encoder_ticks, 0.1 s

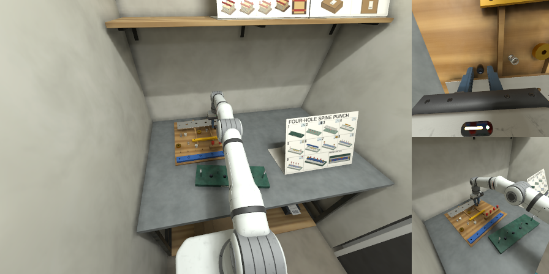R joints 6 73 29 0 77 -6, 824 -77 39, 2 0 -100, 0 100 0, 28. Torso joints 434. Base. Camera 6 136 692, 73 -13 -67, -17 -98 0
2113,2882,2374,2047,2924,1982,28,434,0,0,2048

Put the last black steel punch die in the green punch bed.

2114,2886,2377,2047,2918,1981,28,434,0,0,2048
